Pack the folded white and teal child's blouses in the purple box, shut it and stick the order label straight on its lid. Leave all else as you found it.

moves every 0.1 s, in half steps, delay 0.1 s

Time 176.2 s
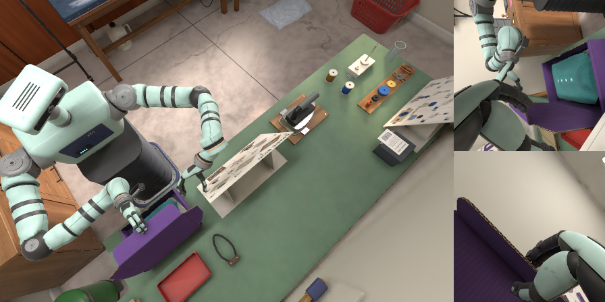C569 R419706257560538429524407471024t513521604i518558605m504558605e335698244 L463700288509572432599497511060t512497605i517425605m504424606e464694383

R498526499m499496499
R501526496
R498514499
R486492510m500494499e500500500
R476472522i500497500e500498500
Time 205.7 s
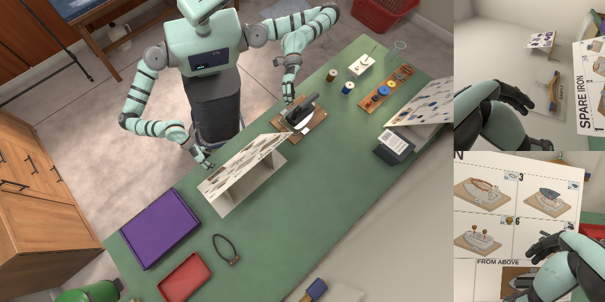C569 R474734332555582513523500403058t513504605i518575605m503574605e380725377 L553680368523571434542554573048t513491604i518430605m503430605e601675468

B493533487
B495528490
B496522492
B496516493
B497511495
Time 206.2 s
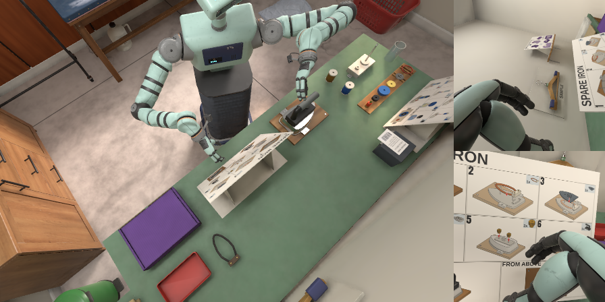C569 R484734339556582510519500402058t513504605i518575605m503574605e391725388 L564680371520571433546554571048t513491604i518430605m503430605e617675468

hold
hold
hold
hold
hold
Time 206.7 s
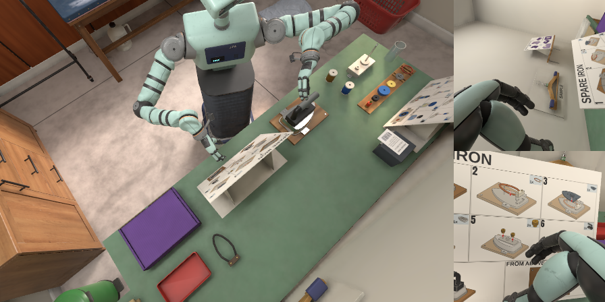C569 R485735340556582510518500402058t513504605i518575605m503574605e393725390 L565680372520571433546554570048t513491604i518430605m503430605e619675469

hold
hold
L499498502
hold
hold
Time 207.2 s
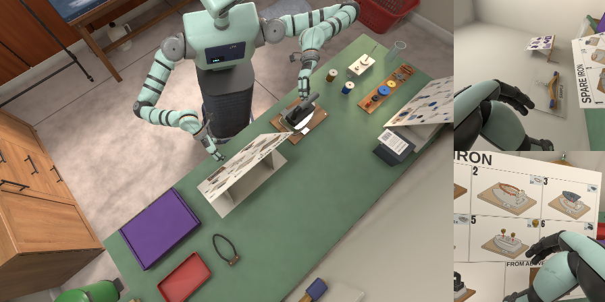C569 R485734340556582510518500402058t513504605i518575605m503574605e393725390 L565680372520571433546554570048t513491604i518430605m503430605e619675469

L516502496498496500500
L536508489496492499500
L559516482494488499500
L576522476492484500500
L586526473490482500500
